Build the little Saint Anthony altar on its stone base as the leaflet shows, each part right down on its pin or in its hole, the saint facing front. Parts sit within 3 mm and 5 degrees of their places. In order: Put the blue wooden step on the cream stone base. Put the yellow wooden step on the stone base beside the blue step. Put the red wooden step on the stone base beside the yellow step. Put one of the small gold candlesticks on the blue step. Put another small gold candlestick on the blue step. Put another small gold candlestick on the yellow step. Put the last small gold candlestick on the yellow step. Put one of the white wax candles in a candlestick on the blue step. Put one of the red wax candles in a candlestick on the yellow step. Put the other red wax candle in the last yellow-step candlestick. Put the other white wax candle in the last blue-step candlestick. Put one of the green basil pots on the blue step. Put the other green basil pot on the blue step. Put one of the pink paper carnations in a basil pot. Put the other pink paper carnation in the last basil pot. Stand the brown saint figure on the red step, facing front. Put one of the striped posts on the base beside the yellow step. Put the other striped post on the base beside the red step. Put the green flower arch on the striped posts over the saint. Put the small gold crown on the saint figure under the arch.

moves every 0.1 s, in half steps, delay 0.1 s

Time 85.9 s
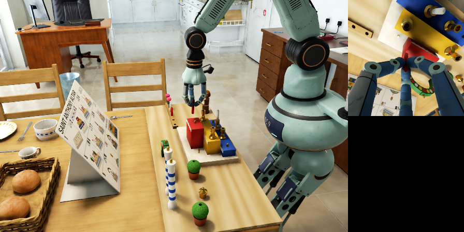C527 R515615504498600501515501401005t500489646i509505646m490505646e573486505

R551462418
R548466421497500497500
R541478431
R535494442
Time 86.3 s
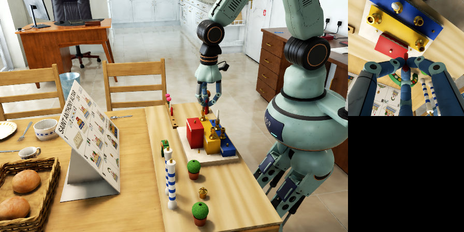C527 R526606486499600500515500401005t500489646i509505646m490505646e585480501

R523514463
R511524480
R504518493
hold
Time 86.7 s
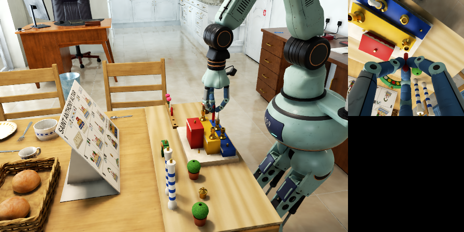C527 R531608477499600500515500401005t500489646i509505646m490505646e586480498

hold
hold
R499514499503500500500
R499528499504500499500m509495496
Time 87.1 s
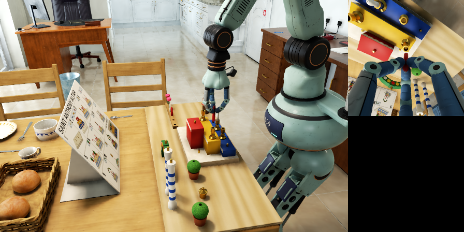C527 R531609477499600500515500401005t500489646i509505646m490505646e585480498

R500532497
R499526499503500500500
R500522500
R500518500
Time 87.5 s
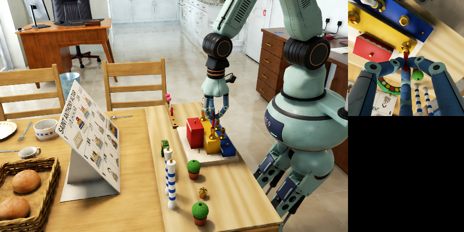C527 R531615477500600502515502401005t500489646i509505646m490505646e580483496

R500516500
R500516500
R500518500
R500518500
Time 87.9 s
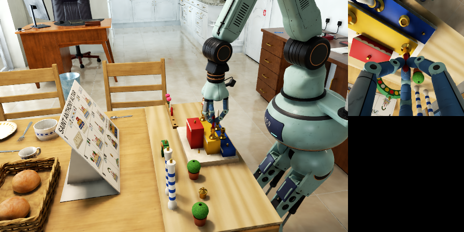C527 R531619477500600502515502401005t500489646i509505646m490505646e577484494

hold
Rt500507496i491495495m509494494
hold
hold
Rt500506497i494497497m507496496
